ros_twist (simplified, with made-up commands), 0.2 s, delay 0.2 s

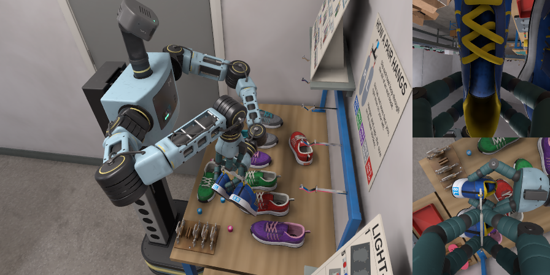R 393 -222 1154, -6 9 -99, 43 90 5, 0, tips 19 -6 131, 19 7 131, -19 7 130, -19 -6 130. L 356 -209 1034, -43 -86 -27, 90 -43 -8, 30, tips 18 23 129, 19 -23 129, -19 -22 129, -19 23 129. Base. Camera 542 -817 1835, -25 69 -67, 96 24 -12

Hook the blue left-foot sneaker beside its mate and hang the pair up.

right_twist: {linear: {x: 0.000, y: 0.000, z: 0.000}, angular: {x: 0.00, y: 0.00, z: 0.00}}
right_gripper: {position: 0.000}
right_thumb: {thumb_x: 0.000, thumb_y: 0.000, thumb_z: 0.000}
right_index: {index_x: 0.000, index_y: 0.000, index_z: 0.000}
right_middle: {middle_x: 0.000, middle_y: 0.000, middle_z: 0.000}
right_ring: {ring_x: 0.000, ring_y: 0.000, ring_z: 0.000}
left_twist: {linear: {x: 0.000, y: 0.000, z: 0.000}, angular: {x: 0.00, y: 0.00, z: 0.00}}
left_gripper: {position: 0.047}
left_thumb: {thumb_x: -0.001, thumb_y: 0.048, thumb_z: 0.004}
left_index: {index_x: 0.000, index_y: -0.049, index_z: 0.002}
left_middle: {middle_x: 0.000, middle_y: -0.051, middle_z: 0.002}
left_ring: {ring_x: 0.000, ring_y: 0.048, ring_z: 0.002}
cmd_vel: {linear: {x: 0.000, y: 0.000}, angular: {z: 0.00}}
